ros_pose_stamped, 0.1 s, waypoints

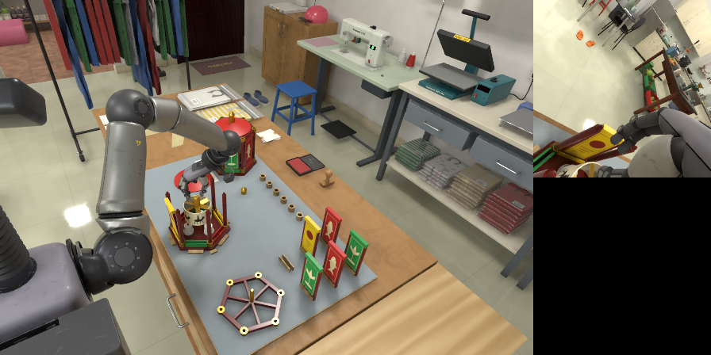R 320 -406 237, 7 0 -100, 41 91 3, 25, tips 13 21 104, 20 58 105, 5 58 105, -8 34 55. Base. Camera -423 -147 931, 64 -44 -63, -53 -84 5
pose: {position: {x: 0.3204, y: -0.4056, z: 0.2368}, orientation: {x: 0.210, y: 0.977, z: 0.009, w: 0.035}}
gripper: {position: 0.0245}
thumb: {thumb_x: 0.0127, thumb_y: 0.0213, thumb_z: 0.1042}
index: {index_x: 0.0201, index_y: 0.0583, index_z: 0.1050}
middle: {middle_x: 0.0052, middle_y: 0.0585, middle_z: 0.1051}
ring: {ring_x: -0.0083, ring_y: 0.0337, ring_z: 0.0551}
base: {forward: 0.0000, left: 0.0000, turn_left: 0.000}

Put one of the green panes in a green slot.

pose: {position: {x: 0.2487, y: -0.4827, z: 0.2402}, orientation: {x: 0.478, y: 0.878, z: -0.005, w: 0.026}}
gripper: {position: 0.0272}
thumb: {thumb_x: 0.0124, thumb_y: 0.0192, thumb_z: 0.1043}
index: {index_x: 0.0204, index_y: 0.0589, index_z: 0.1049}
middle: {middle_x: 0.0052, middle_y: 0.0594, middle_z: 0.1053}
ring: {ring_x: -0.0083, ring_y: 0.0335, ring_z: 0.0554}
base: {forward: -0.0004, left: 0.0000, turn_left: 0.000}
